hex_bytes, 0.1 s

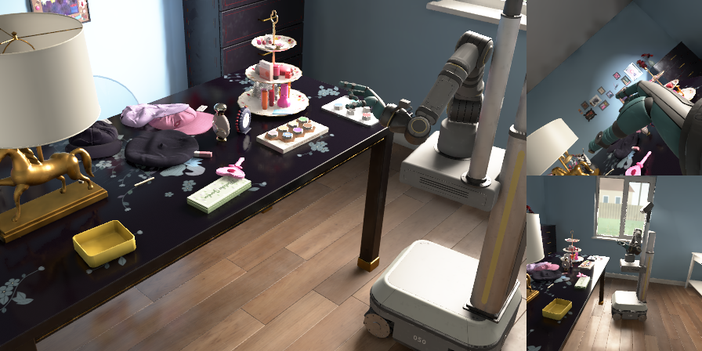R 225 662 1528, -98 -17 -14, -9 -26 96, 61, tips 13 -11 103, 13 89 104, 5 37 67. Base. Camera 988, 0 52 86, 100 0 0

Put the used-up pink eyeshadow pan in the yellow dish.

8008008008008008003F38008008008008008008068147E8800800800
